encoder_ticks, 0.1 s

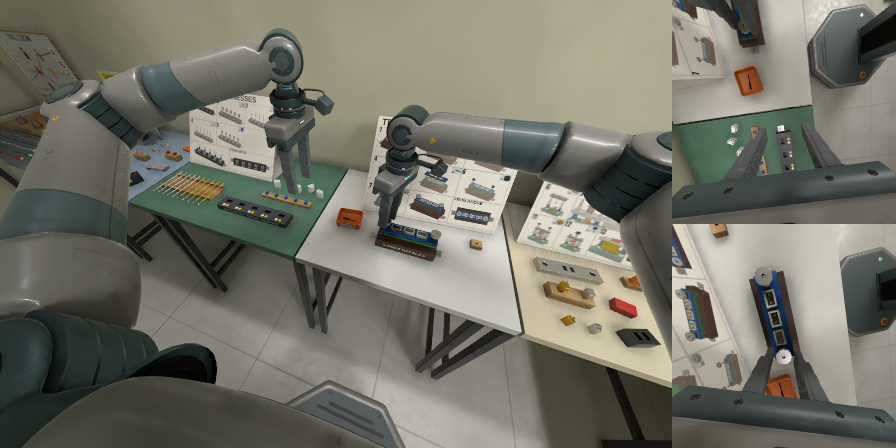R joints 96 9 -95 88 -84 86 11, 601 48 867, 0 0 -100, -92 38 0, 37. L joints 100 51 -82 112 102 -102 -29, 545 281 978, 0 0 -100, -100 1 0, 63. Torso joints 594. Camera 131 29 1319, 64 24 -73, 35 -94 0
3139,2152,963,3048,1090,3025,2169,37,3183,2632,1114,3319,3203,887,1720,63,594

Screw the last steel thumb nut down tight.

3129,2153,976,3048,1079,3037,1722,37,3183,2632,1114,3318,3203,887,1720,63,594
